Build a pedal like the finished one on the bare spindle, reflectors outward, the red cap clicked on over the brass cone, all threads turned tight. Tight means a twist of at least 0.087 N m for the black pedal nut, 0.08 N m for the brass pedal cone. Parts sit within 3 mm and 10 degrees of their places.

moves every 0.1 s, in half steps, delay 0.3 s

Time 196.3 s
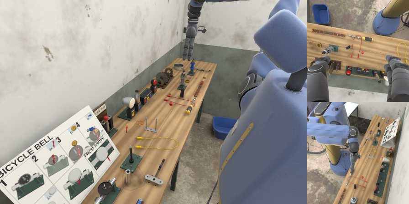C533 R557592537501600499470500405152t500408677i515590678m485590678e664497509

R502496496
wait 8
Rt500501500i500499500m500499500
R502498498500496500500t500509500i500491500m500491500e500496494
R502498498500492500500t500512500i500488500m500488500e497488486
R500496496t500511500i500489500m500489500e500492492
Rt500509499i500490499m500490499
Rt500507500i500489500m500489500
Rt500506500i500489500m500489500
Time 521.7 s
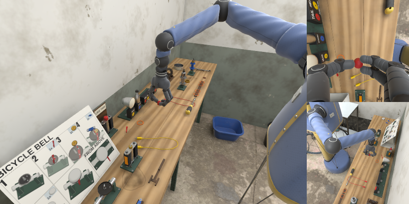C533 R510648475499600501587502451012t500480658i515514660m485517660e596526530

R453498383500496500500
R453498383500494500500
R451498383498494500500t500503498i500499499m500496498e417506425
R451498383498496500500e420478413
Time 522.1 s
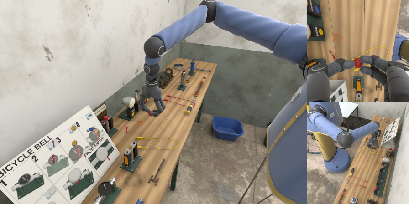C533 R497648446500600501589500454012t500481659i515514660m485517660e574526517

R453496387498496500500e426470408
R455496395500496500500i500498499e435488416
R462498406t500504498m500495497e445506429
R469498422498496500500e456512441
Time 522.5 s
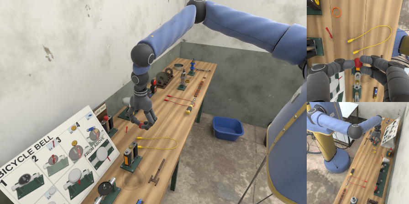C533 R485648420501600500590500457012t500481658i515514660m485517660e554524499

R474498437m500496498e467512454
R481498453e476508463
R488498467
R493498478t500503499i500499499
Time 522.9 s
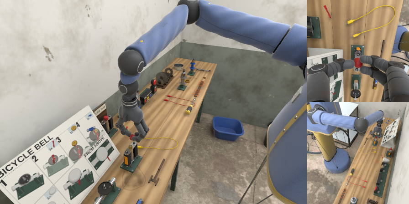C533 R477648401502600500592499460012t500481658i515514660m485517660e541523481

hold
hold
hold
hold
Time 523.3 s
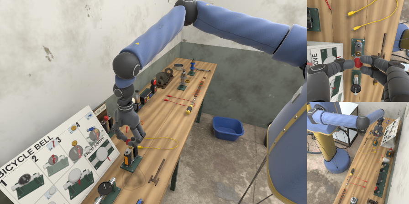C533 R474648395501600500592499460012t500481658i515514660m485517660e537523475

hold
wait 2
R504508508
R509518515
R507522512
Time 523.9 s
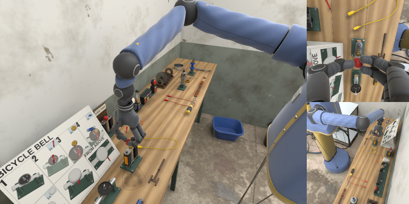C533 R474649395501600500592499460012t500481659i515514659m485517660e537524475

R502520502
R502512496
R502502496
hold
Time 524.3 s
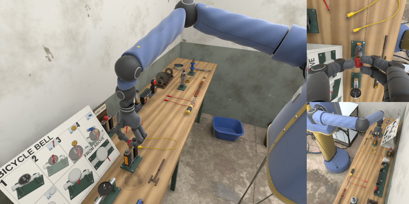C533 R476652397501600500592499460012t500481659i515514659m485517660e538526477

hold
R500500498
R500504498
R500508498
R500508498
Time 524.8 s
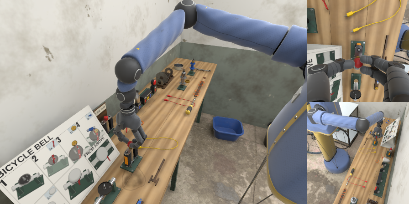C533 R476654397501600500592499460012t500481659i515514659m485517660e537527477

R502508496
R502510496t500504498i500499500
R502496498t500505498i500498500m500495497
Rt500506497i500496499m500494497
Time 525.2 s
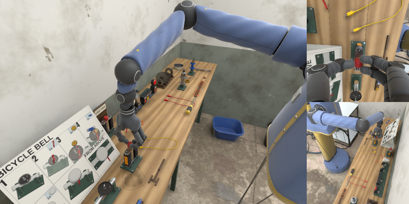C533 R475656398501600500592499460012t500481658i515514659m485517660e537528477

hold
Ri500495498m500492496
hold
hold
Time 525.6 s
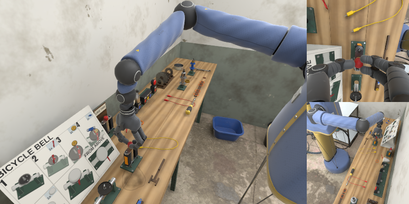C533 R475656398501600500592499460012t500481658i515515660m485517660e537528477

R500500496t500505498i500496498m500493497
Rt500504499i500497499m500494497
hold
R502500496
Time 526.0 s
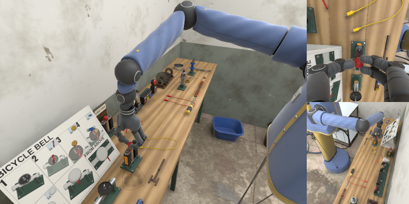C533 R475656398501600500592499460012t500481658i515514660m485517660e537528477

Rm500495497
R504500496
R504500498m500494497
hold
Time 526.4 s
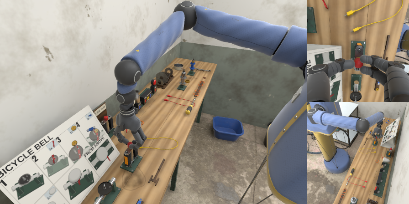C533 R475656397501600500592499460012t500481658i515514660m485517660e537529477

R502498500t500503499i500498499m500495498
R500498500
R498498498
R498498496
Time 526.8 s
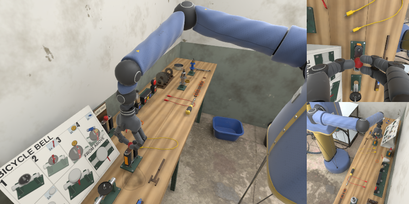C533 R476656397501600500592499460012t500481658i515514660m485517660e537529477

R500498496
hold
Ri500497499m500495497
Rt500502499i500498499
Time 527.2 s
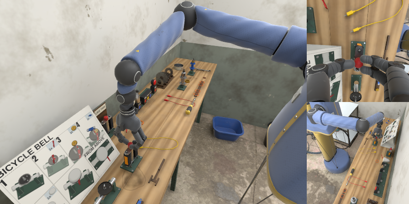C533 R475656398501600500592499460012t500481659i515515661m485517660e537529477

R502498496
Rt500503499i500497499
hold
Ri500498499
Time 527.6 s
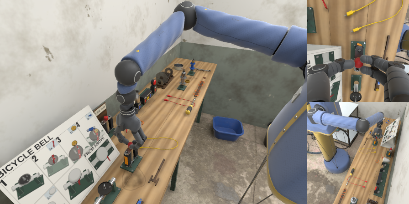C533 R476656398501600500592499460012t500481659i515514660m485517660e537529477

R500500498
R500504498
R502508496
R502510496
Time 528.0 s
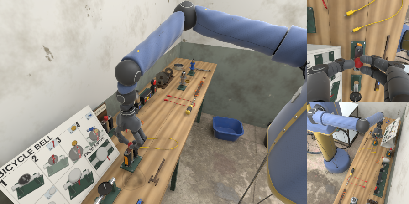C533 R476656398501600500592499460012t500481659i515514660m485517660e537529477

R500506498
R502498498t500504498i500497499
R502496496i500496498
hold
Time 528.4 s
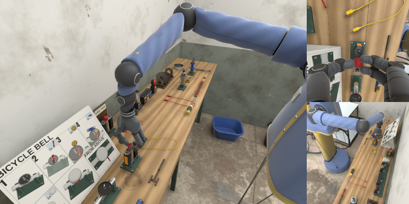C533 R476658398501600500592499460013t500481659i515515660m485517660e537530477

hold
hold
hold
R500502496t500504498m500494497
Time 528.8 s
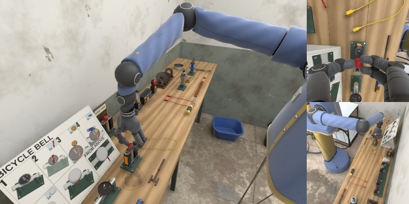C533 R476658398501600500592499460012t500481658i515514660m485517660e537530477

R500504496t500508496i500493497m500491496
R500506498t500514493i500489494m500487493
R500510496t500516491i500487493m500485492
R500510496t500515492
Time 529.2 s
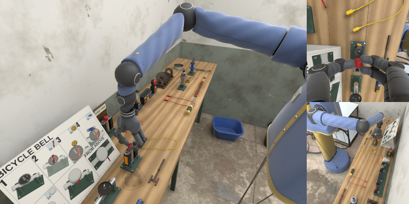C533 R476658398501600500592499460012t500481658i515514660m485517660e537530477

R500512496
R500514496
Rt500516491m500486493
hold
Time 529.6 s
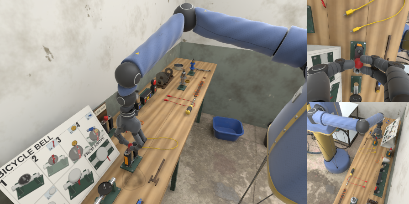C533 R476658398501600499592499460012t500481658i515514660m485517660e537531477

hold
R500514496
R502516496
R502518496
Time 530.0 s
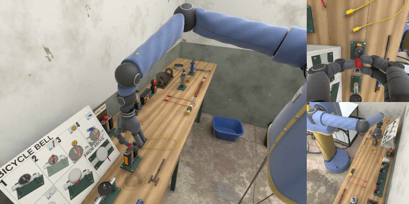C533 R476659398501600499592499460012t500482657i515514660m485517660e537531477

hold
R500518496
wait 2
R502512496t500513493i500488494m500487494
R502506496t500512494i500489495m500488495
R502498496t500511495i500490496m500489496
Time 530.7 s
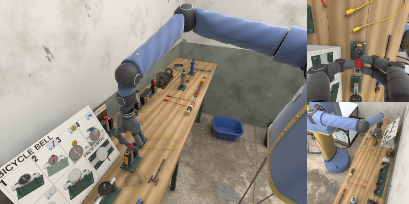C533 R476659398501600499592499460012t500482657i515514659m485518659e537531477

R502494496t500510495
R500494496t500510496i500491496m500490496
R500494496t500508496i500492496m500491496
Rt500507497i500493497m500492497
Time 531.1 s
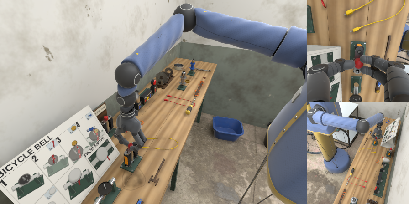C533 R476659398501600499592499460012t500482657i515514660m485517660e537531477

Rt500505498i500494497m500493497
Rt500504499i500496498m500495498
Rt500501499i500499499m500498499
R500498496t500500499i500501500m500501500
Rt500498499i500502500m500503500
Rt500497499i500504500m500504500
